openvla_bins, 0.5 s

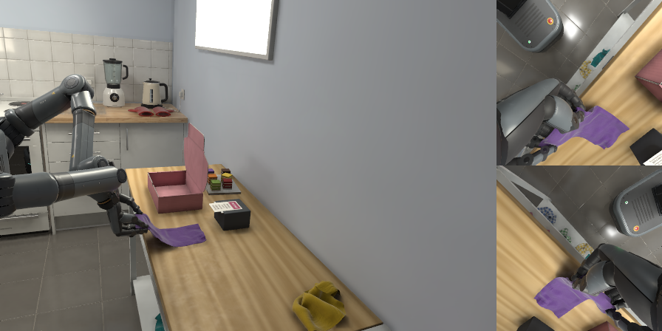R -344 205 1157, 74 29 60, -42 91 8, 0, tips 16 41 124, 24 51 125, 6 50 126, -13 48 121. L -384 168 1249, 86 39 32, 47 -86 -21, 0, tips 18 -48 119, 25 -60 124, 6 -58 124, -13 -55 121. Base. Camera 1478, 9 -94 -32

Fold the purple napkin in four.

133 90 116 122 121 136 0 128 128 128 128 128 128 128 128 128 128 128 128 133 90 116 125 128 140 0 128 128 128 128 128 128 128 128 128 128 128 128 128 128 128
